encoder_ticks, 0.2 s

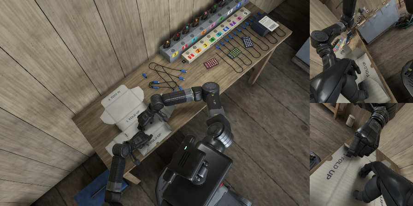R joints 46 49 -58 107 77 -59 -28, 420 -137 18, 1 0 -100, 30 95 0, 46, tips 15 16 125, 24 78 126, 6 77 126, -10 40 66, -21 39 59. L joints 51 26 -66 101 85 -62 -43, 357 -48 32, -3 -18 -98, 21 96 -19, 16, tips 18 -26 106, 17 -69 107, 6 -44 75, -10 -40 66, -22 -39 60. Torso joints 284. Base. Camera 6 135 1484, 29 -26 -92, -81 -59 -9
2576,2601,1394,3264,2926,1372,1730,46,15,16,125,24,78,126,6,77,126,-10,40,66,-21,39,59,2628,2339,1301,3197,3012,1344,1555,16,18,-26,106,17,-69,107,6,-44,75,-10,-40,66,-22,-39,60,284,0,0,2048

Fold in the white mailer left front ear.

2562,2601,1387,3255,2921,1384,1720,51,18,12,125,24,80,126,6,78,126,-10,40,66,-21,39,59,2652,2392,1318,3291,2957,1348,1599,15,18,-26,106,17,-69,108,6,-44,75,-10,-40,67,-21,-39,59,283,0,0,2048
